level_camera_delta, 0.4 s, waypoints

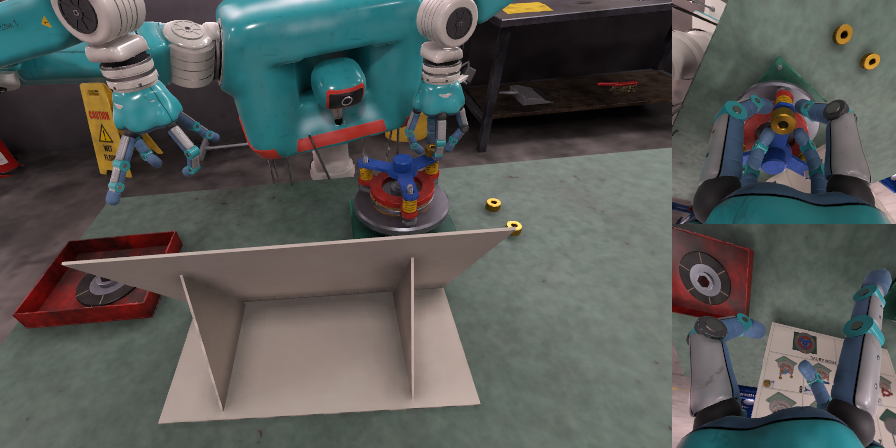R -266 266 465, 0 100 0, 88 0 -48, 53, tips 0 -33 113, 92 0 112, 0 33 114, -96 0 108. L 155 344 613, 1 100 0, 100 -1 -3, 37, tips 0 25 123, 26 0 123, 0 -25 123, -25 0 123. Base. Camera 490, -6 64 76, 100 9 0

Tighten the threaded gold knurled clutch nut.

R500500500t500500500i503500497m500501500r501500500 L500500500500500500495t500496500i495500500m500505500r503500500 B500500500
